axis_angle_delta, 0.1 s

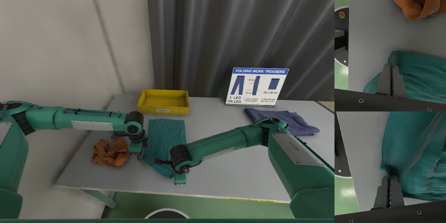R 338 -49 14, 0 1 -100, 100 6 0, 3. L 410 131 95, -14 1 -99, 99 -6 -14, 2. Base. Head 0 42. Camera 138 0 632, 74 0 -67, 0 -100 0

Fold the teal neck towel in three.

right position: 0.1 -0.2 0.2; rotation: -0.74 0.17 -0.65 0.4; gripper: 0.0
left position: 0.1 0.0 0.0; rotation: -0.02 1.00 -0.02 0.3; gripper: 0.0
base: 0.0 0.0 0.0
